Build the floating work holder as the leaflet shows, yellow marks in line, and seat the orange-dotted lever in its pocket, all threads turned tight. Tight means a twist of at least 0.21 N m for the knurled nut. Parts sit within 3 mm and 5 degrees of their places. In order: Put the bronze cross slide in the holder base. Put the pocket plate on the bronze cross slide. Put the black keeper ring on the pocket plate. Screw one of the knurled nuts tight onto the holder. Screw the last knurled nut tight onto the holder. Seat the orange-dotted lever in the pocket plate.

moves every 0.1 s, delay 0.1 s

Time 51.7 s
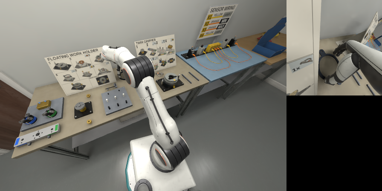C552 R454645441500600500557500582113t521500677i533634678m509634678r486557594l470556584e494555327

R500505499
R501505499
R501505499
R501505499
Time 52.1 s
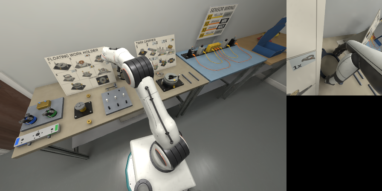C552 R453648440500600500557500582113t521500677i533634678m509634678r486557594l470556584e493555327

R501504499
R501499499
Rm499500500
hold
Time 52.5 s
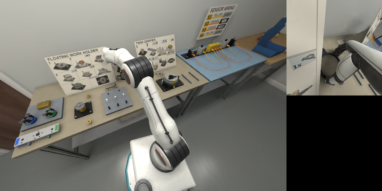C552 R453648441500600500557500582113t521500677i533634678m509634678r486557594l470556584e493556327

hold
Rt500499500
hold
R501499499m501500500
R502493498
R502485496
R505479487t500501500
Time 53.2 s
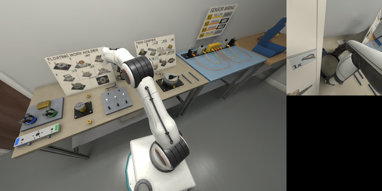C552 R454647440500600500557500582114t521499677i533634678m509634678r486557594l470556584e494555327

R509478476
R512479467
R513479464
R512480466
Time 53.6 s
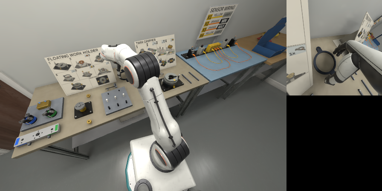C552 R457639431500600501557499582113t521499677i533634678m509634678r486557594l470556584e498547318

R511482470
R508487477
R506491484
R504494491
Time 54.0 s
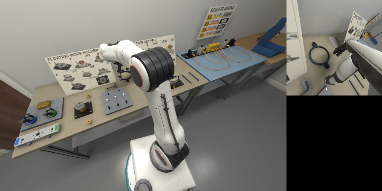C552 R460632420500600501557499582113t521500677i533634678m509634678r486557594l470556584e504538308

hold
R501499499
hold
hold
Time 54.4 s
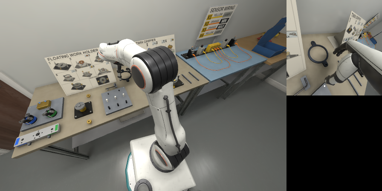C552 R461631416500600500557500582113t521500677i533634678m509634678r486557594l470556584e505537306

hold
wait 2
R499504508
R495510518
R492517528
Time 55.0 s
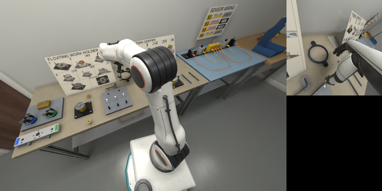C552 R461631418500600500557500582113t521500677i533634678m509634678r486557594l470556584e504538308

R490520534
R489522537
R490520534
R492514526
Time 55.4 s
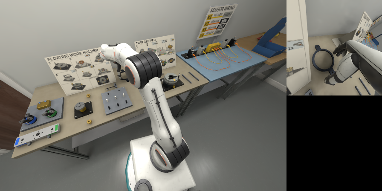C552 R457640432501600499557500582113t521500677i533634678m509634678r486557594l470556584e497548320

R495509517
R498503508
hold
hold
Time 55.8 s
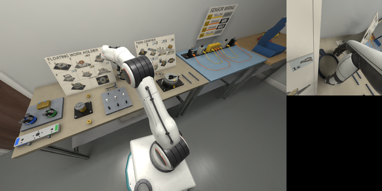C552 R454645440501600499557500582113t521500677i533634678m509634678r486557594l470556584e494555327

hold
hold
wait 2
R501500500
R501503500
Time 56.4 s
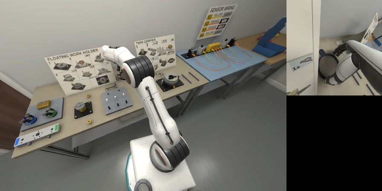C552 R454645440500600500557500582113t521500677i533634678m509634678r486557594l470556584e494555326

R500505500
R500505500
R501504500
R501504500
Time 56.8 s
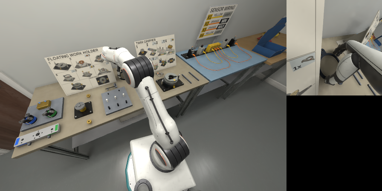C552 R453647441500600500557500582113t521500677i533634678m509634678r486557594l470556584e494555327

R501505499
R501505499
R501499499
Rm499500500
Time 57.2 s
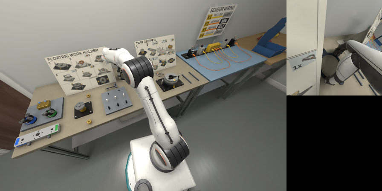C552 R453648441500600500557500582113t521499677i533634678m509634678r486557594l470556584e493556328

hold
Rt501500500
hold
hold
R502491498
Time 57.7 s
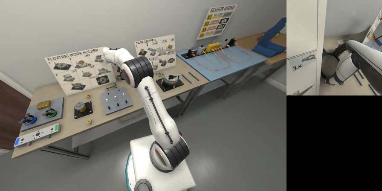C552 R453648441500600500557500582113t521499677i533634678m509634678r486557594l470556584e493556327

R503483495
R506479484
R509479473
R512478466
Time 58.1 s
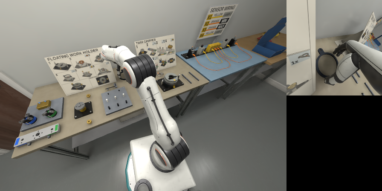C552 R455642436500600500557500582113t522499677i533634678m508634678r486557594l470556584e495552324

R513478464
R512481467499501500500
R510483471
R508487478
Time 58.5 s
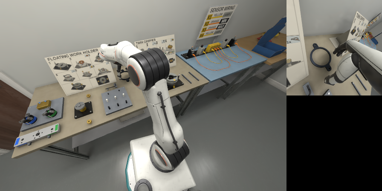C552 R460634422500600501557499582113t522499677i533634678m508634678r486557594l470556584e502541312

R506491485
R503495493
hold
hold
